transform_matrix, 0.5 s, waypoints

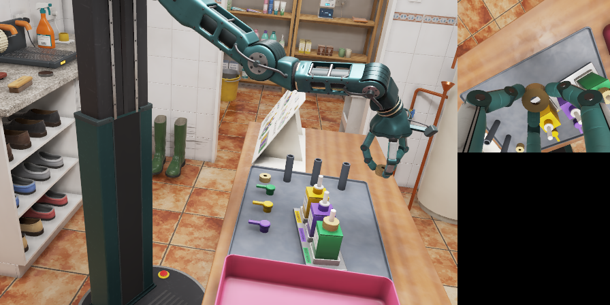R 696 158 222, 8 3 -100, -53 -84 -7, 33, tips 0 -23 153, 23 13 152, -22 13 152. Base. Camera 885 -862 692, -49 76 -44, 82 57 7
matrix: 0.841 -0.534 0.084 0.696 -0.538 -0.842 0.029 0.158 0.056 -0.069 -0.996 0.222; gripper: 0.033; thumb: 0.000 -0.023 0.153; index: 0.023 0.013 0.152; middle: -0.022 0.013 0.152
base: 0.000 0.000 0.000

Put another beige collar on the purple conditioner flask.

matrix: 0.978 -0.199 0.063 0.647 -0.202 -0.978 0.056 0.106 0.051 -0.067 -0.996 0.228; gripper: 0.018; thumb: 0.000 -0.015 0.150; index: 0.012 0.008 0.148; middle: -0.012 0.009 0.148
